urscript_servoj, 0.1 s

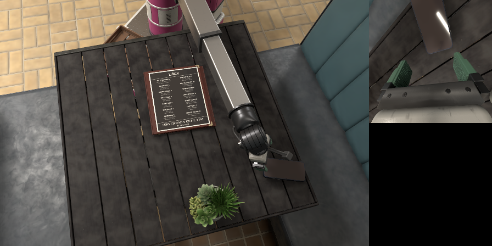R joints -49 94 275 291 25 -85 -58, 625 905 84, -21 39 -90, 95 30 -9, 94. Camera 1079 806 1144, -35 -19 -92, -53 85 3
servoj([-0.8557, 1.6437, 0.275, 0.291, 0.4276, -1.4813, -1.0046])
rq_move(1)

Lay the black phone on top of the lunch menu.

servoj([-0.8992, 1.6406, 0.292, 0.308, 0.3760, -1.4686, -1.1007])
